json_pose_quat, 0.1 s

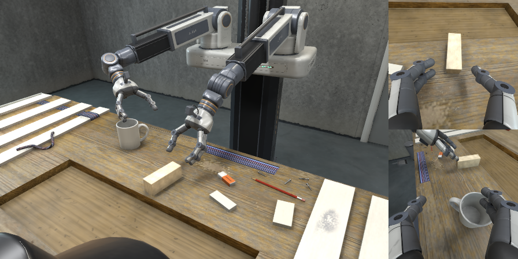R 650 -184 123, 33 76 -56, 92 -40 0, 105, tips 0 -62 146, 12 60 147, -12 60 147. L 761 52 75, 71 -22 -67, -27 -96 3, 70, tips 0 44 146, 12 -43 147, -12 -43 147. Camera 1368 447 534, -77 -44 -46, -48 88 -3
{"right": {"position": [0.650, -0.184, 0.123], "rotation": [0.258, -0.738, -0.485, -0.393], "gripper": 0.105, "thumb": [0.000, -0.062, 0.146], "index": [0.012, 0.060, 0.147], "middle": [-0.012, 0.060, 0.147]}, "left": {"position": [0.761, 0.052, 0.075], "rotation": [0.068, 0.907, -0.116, 0.400], "gripper": 0.070, "thumb": [0.000, 0.044, 0.146], "index": [0.012, -0.043, 0.147], "middle": [-0.012, -0.043, 0.147]}}

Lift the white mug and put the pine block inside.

{"right": {"position": [0.658, -0.217, 0.129], "gripper": 0.106, "index": [0.012, 0.061, 0.147], "middle": [-0.012, 0.061, 0.147]}, "left": {"thumb": [0.000, 0.045, 0.146]}}
